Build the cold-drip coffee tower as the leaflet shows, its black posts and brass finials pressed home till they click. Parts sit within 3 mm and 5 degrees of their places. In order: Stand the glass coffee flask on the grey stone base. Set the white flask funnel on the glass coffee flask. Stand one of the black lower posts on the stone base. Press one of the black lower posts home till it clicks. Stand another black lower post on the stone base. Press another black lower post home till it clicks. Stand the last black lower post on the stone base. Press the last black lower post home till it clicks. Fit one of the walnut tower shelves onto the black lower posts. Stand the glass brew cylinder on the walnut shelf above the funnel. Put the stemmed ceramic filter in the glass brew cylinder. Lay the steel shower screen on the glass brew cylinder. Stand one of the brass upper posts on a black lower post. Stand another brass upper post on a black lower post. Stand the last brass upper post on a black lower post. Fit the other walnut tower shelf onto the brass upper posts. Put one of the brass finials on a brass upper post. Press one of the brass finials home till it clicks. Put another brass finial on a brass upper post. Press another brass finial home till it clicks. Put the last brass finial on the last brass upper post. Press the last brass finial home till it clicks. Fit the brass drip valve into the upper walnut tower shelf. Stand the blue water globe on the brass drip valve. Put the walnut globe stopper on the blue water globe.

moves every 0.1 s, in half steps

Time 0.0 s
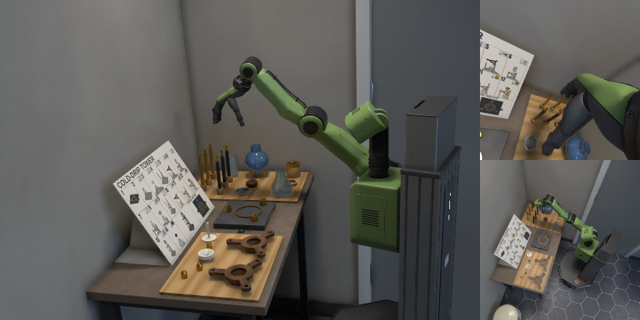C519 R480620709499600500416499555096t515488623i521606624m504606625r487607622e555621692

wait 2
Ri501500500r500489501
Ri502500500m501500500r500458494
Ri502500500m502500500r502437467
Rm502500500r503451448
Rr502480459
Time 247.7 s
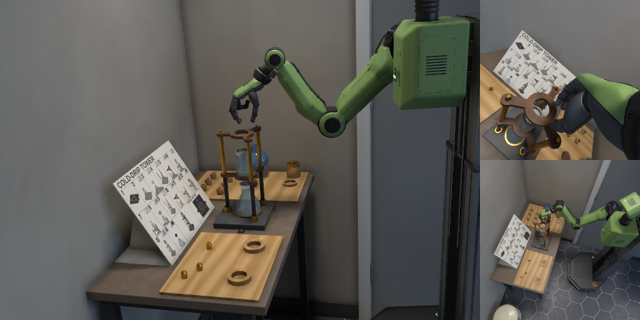C519 R496609676499600500400499509029t515525625i523569626m506569626r490540566e568617674

R481498539502514494500
R486500527501510498500
R492500514
hold
hold
hold
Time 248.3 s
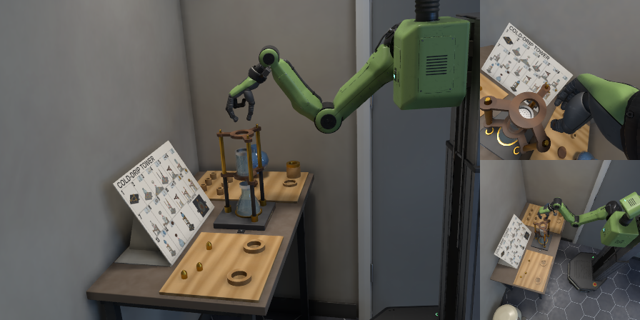C519 R494609681500600500401500515029t515525625i524569626m506569626r490540566e566615678

B500500502
B500500511
B500500524
R499500498 B500500537
B500500548
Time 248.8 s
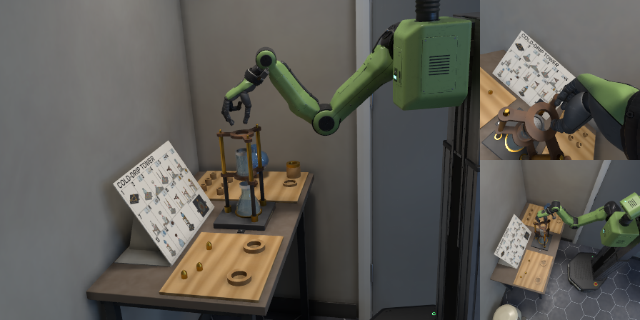C519 R490609668500600500400500506029t515525625i524569626m506569626r490540566e563615673

R499500498 B500500558
B500500565
R501498498 B500500571
B500500574
R501500498 B500500576
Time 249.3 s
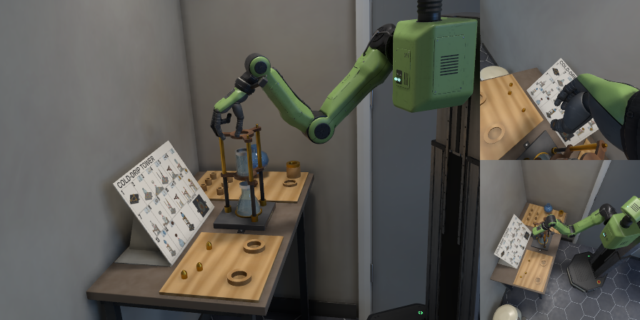C519 R484609626500600500402500480029t515525625i524569626m506569626r490540566e553615652

B500500575
B500500571
B500500566
B500500559
B500500550
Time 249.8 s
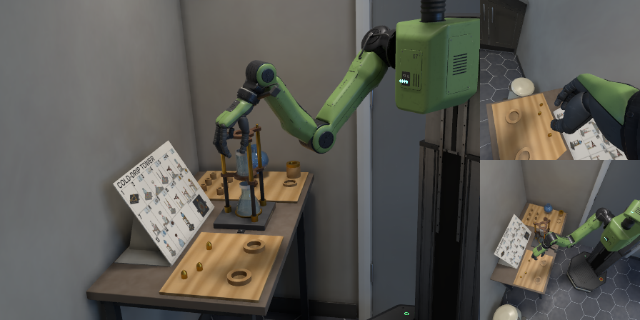C519 R490609587500600500410500456029t515525625i524569626m506569626r490540566e550615628

B500500539
R499500502 B500500528
B500500515
R501500504
R501498502
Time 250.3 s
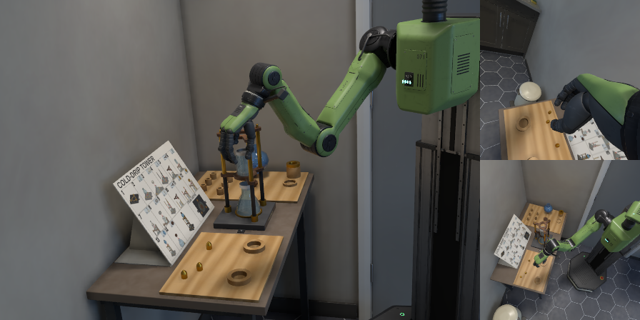C519 R493609576500600500414500450029t515525625i524569626m506569626r490540566e550615620

R500498500
hold
hold
R492518506500504500500t500499500i500501500
R483538516500510500500
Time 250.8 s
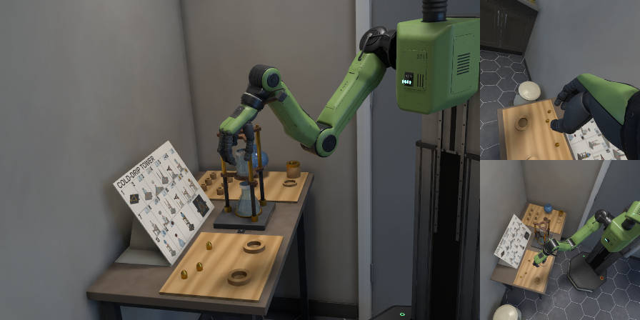C519 R492611577500600500412500452029t515525625i524569626m506569626r490540566e550615621

R472556526500514500500
R464570534500516500500
R461580539499518502500
R458584542499520502500
R458586542500520500500
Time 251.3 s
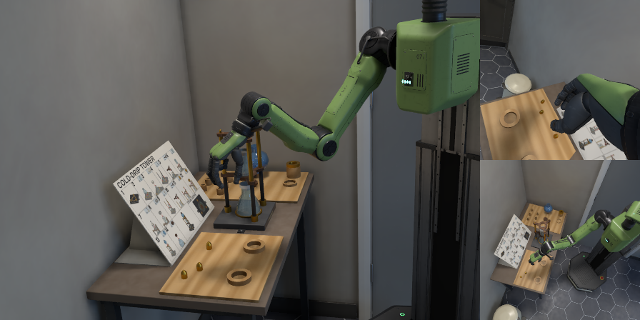C519 R481632587500600500406500467030t515524625i524570626m506569626r490540566e553622632

R457586544500518500500
R458586547499518502500
R460586547499518502500
R460584547500516500500
R460586549502514501500
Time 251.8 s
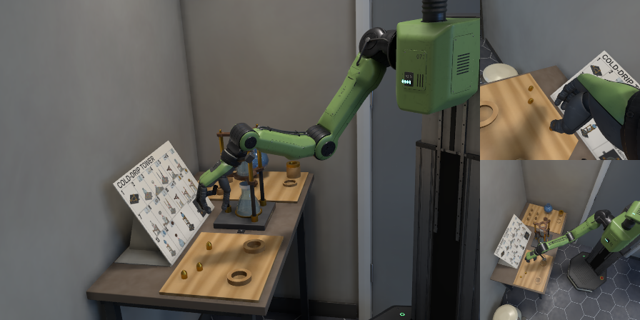C519 R470656600501600501401501483030t515524625i524570626m506569626r490540566e554625643

R462584548499512502500
R465580546499512502500
R473570540499508502500
R479556532499506502500
R486542523500504500500
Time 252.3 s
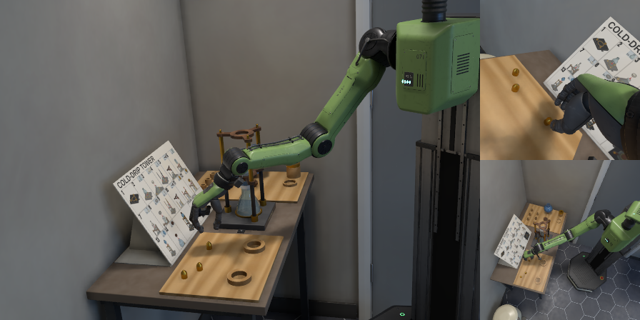C519 R462676610500600500400500491030t515524625i524570626m506569626r490540566e552624647

R490528516500504500500
R494512509
hold
hold
R502500501
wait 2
